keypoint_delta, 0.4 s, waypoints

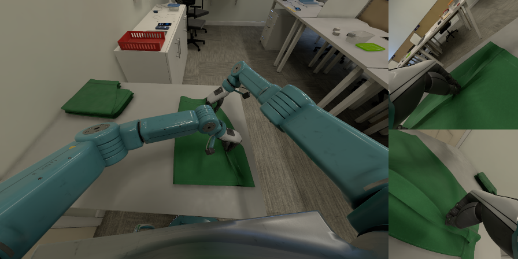R 97 493 471, 0 100 0, -98 0 -17, 0, tips 15 37 126, 22 50 126, 5 51 127. L 140 498 257, 0 100 0, -99 0 -16, 0, tips 13 -43 125, 22 -48 125, 4 -48 126. Base. Head -6 54. Camera 522, 0 81 58, 100 0 0

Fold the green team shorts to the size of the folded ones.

R505501500t506545474i496472484m501482490 L505500500t508457476i495527484m502515491 B500500500
